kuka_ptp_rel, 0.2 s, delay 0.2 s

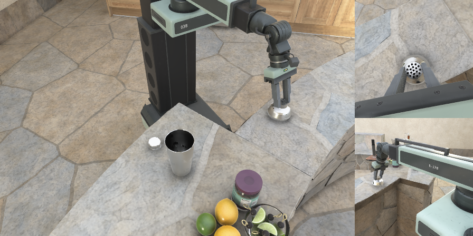R joints -3 57 0 -69 0, 718 35 65, 36 2 -93, 6 -100 0, 38. Torso joints 684. Camera 1205 -631 762, -63 30 -72, 47 88 -5

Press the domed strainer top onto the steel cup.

PTP_REL {A1 0.00, A2 -3.0, A3 -0.01, A4 0.54, A5 0.00}
GRIP(35.4)
SET_torso({t1 20.8})
